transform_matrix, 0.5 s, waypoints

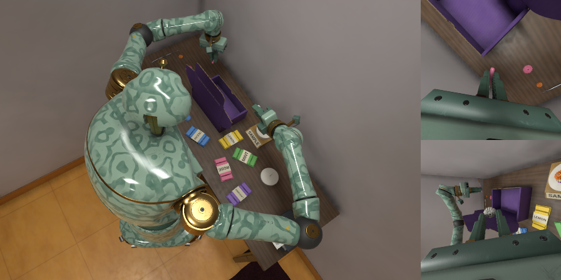R 479 -9 257, 13 87 -48, 23 -50 -84, 23. L 526 351 144, 6 -14 -99, -56 81 -15, 8. Base. Camera -26 -336 1200, 28 30 -91, 84 -53 8
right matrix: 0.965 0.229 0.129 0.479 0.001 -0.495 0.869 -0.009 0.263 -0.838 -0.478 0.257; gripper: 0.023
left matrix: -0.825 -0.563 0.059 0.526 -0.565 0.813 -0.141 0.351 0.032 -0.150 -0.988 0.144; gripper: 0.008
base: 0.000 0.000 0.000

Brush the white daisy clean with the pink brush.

right gripper: 0.017
left matrix: -0.999 0.043 0.003 0.509 0.043 0.999 -0.018 0.475 -0.003 -0.018 -1.000 0.078; gripper: 0.005
